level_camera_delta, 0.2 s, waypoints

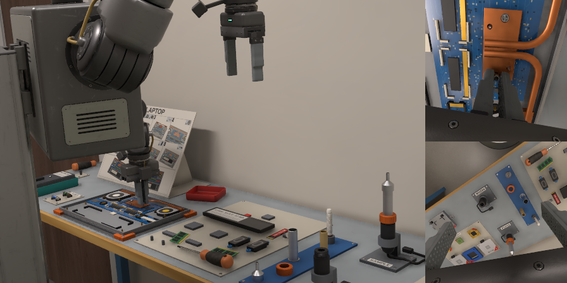R 54 165 1310, 0 100 0, -39 0 92, 110. L -256 618 1910, 0 100 0, 84 0 55, 8. Base. Camera 1457, -1 23 97, 100 6 0

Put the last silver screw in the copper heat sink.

R500500500 L500502499500500500498 B500500500
